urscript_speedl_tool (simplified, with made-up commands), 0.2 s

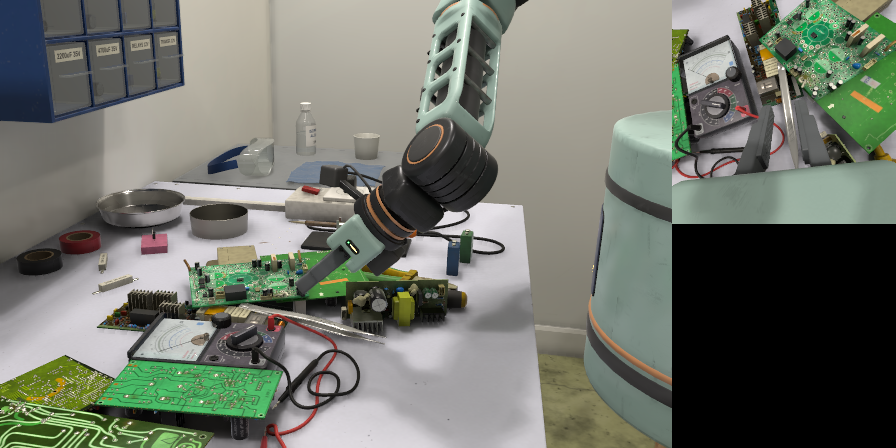R -39 328 758, -68 69 24, 34 0 94, 23. Camera 388, 0 31 95, 100 0 0

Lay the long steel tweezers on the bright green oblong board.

speedl(in_tool([-0.052, -0.001, 0.098, 0.00, 0.00, 0.00]), a=5)
rq_move(185)
